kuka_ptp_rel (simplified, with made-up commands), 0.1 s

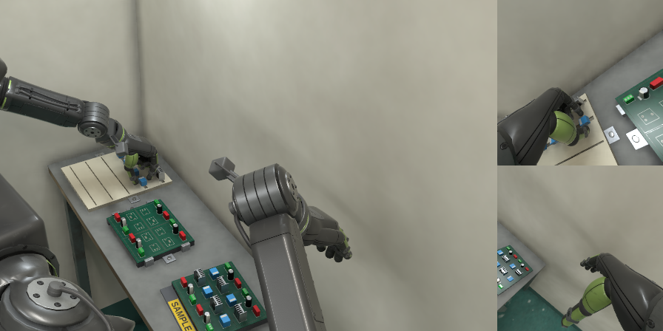R joints 65 67 -38 131 -111 98 -127, 411 -269 309, 0 0 -100, 100 0 0, 96, tips 15 -12 123, 21 106 124, 4 106 125, -13 107 122, -28 104 102. L joints 74 61 -102 86 60 -31 36, 545 359 29, -1 1 -100, -99 13 1, 11, tips 15 -29 124, 15 -65 126, 6 -43 74, -10 -40 66, -22 -39 59. Torso joints 451. Base. Camera -88 -646 940, 57 57 -59, 73 -68 6

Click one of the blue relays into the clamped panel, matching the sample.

L: PTP_REL {A1 -0.47, A2 -0.03, A3 0.29, A4 -0.05, A5 -1.16, A6 0.26, A7 1.31}
L: GRIP(2.9)
